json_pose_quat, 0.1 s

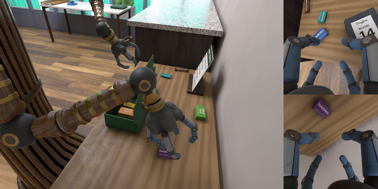R 702 -354 955, 47 -13 -87, 86 -14 49, 89, tips 0 -54 179, 54 0 179, 0 54 179, -54 0 179. L 538 323 958, 63 12 -77, 38 -91 17, 89, tips 0 54 179, 54 0 179, 0 -55 179, -54 0 179. Base. Camera 538 -733 1465, 6 80 -60, 100 -4 3
{"right": {"position": [0.702, -0.354, 0.955], "rotation": [0.209, 0.741, 0.622, 0.143], "gripper": 0.089, "thumb": [0.000, -0.054, 0.179], "index": [0.054, 0.000, 0.179], "middle": [0.000, 0.054, 0.179], "ring": [-0.054, 0.000, 0.179]}, "left": {"position": [0.538, 0.323, 0.958], "rotation": [0.014, 0.916, 0.215, 0.340], "gripper": 0.089, "thumb": [0.000, 0.054, 0.179], "index": [0.054, 0.000, 0.179], "middle": [0.000, -0.055, 0.179], "ring": [-0.054, 0.000, 0.179]}, "base": [0.000, 0.000, 0.000]}

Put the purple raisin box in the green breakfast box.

{"right": {"position": [0.705, -0.343, 0.941], "rotation": [0.189, 0.785, 0.569, 0.159], "ring": [-0.053, 0.000, 0.179]}, "left": {"position": [0.538, 0.324, 0.958]}}
